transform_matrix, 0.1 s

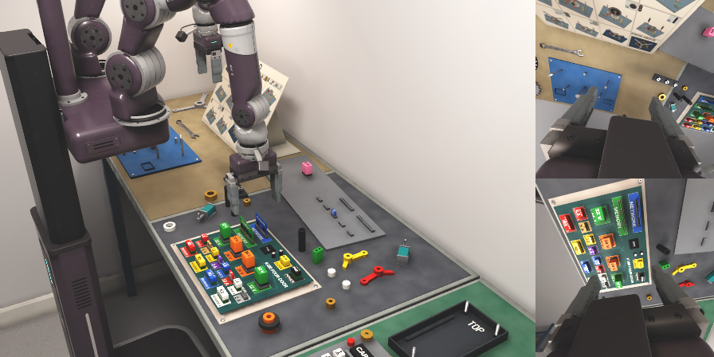R 227 -414 171, 1 0 -100, 100 -7 1, 94. L 387 146 290, 0 0 -100, 0 -100 0, 94. Base. Camera -301 -1407 846, 43 76 -48, 86 -51 -3
right matrix: 0.070 0.997 0.012 0.227 0.998 -0.070 0.003 -0.414 0.004 0.012 -1.000 0.171; gripper: 0.094
left matrix: 1.000 0.000 -0.002 0.387 0.000 -1.000 0.001 0.146 -0.002 -0.001 -1.000 0.290; gripper: 0.094
base: 0.000 0.000 0.000

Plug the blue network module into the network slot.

right matrix: 0.069 0.998 0.001 0.194 0.998 -0.069 0.005 -0.459 0.005 0.001 -1.000 0.194
left matrix: 1.000 0.000 -0.002 0.387 0.000 -1.000 0.000 0.146 -0.002 0.000 -1.000 0.289
